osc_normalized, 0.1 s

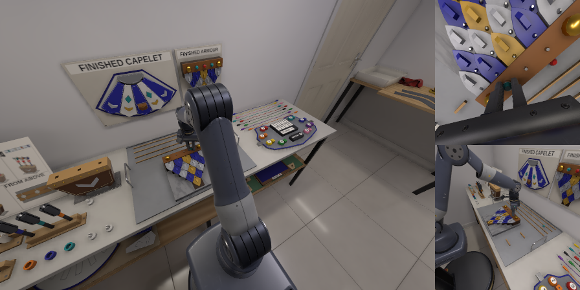R 562 -21 84, 0 0 -100, 49 87 0, 17. Base. Camera 10 115 676, 61 -33 -72, -48 -88 0

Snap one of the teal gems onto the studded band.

[0.001, 0.000, 0.006, 0.000, 0.000, 0.000, 0.84, 0.000, 0.000, 0.000]
